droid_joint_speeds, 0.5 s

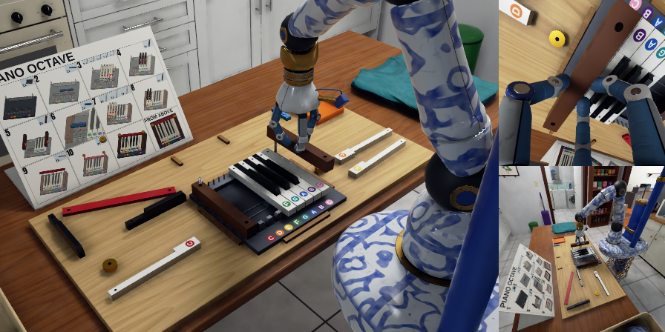R joints -40 18 -46 119 16 50 -105, 436 -6 116, 0 -2 -100, 0 100 -2, 26, tips 0 -24 147, 15 11 145, -16 11 144. Torso joints 477. Base. Camera -248 689 765, 62 -51 -59, -64 -76 -2

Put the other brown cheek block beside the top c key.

[-0.03, 0.06, 0.01, 0.01, -0.04, -0.05, 0.07, 0.92, 0.000, 0.000, 0.000, 0.000, 0.000, 0.000, 0.000, 0.000, 0.000, 0.000, 0.000, 0.000, 0.000]
